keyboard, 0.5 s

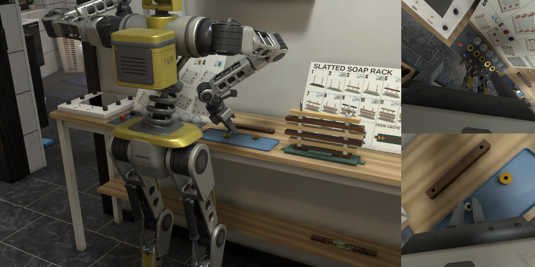R 103 646 1696, 48 83 28, 49 0 -87, 19. L -318 356 1921, 0 100 0, 100 0 -2, 110. Base. Camera 670, -1 36 93, 100 4 0

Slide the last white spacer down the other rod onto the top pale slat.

R> d8 r30 s9 e9 x4
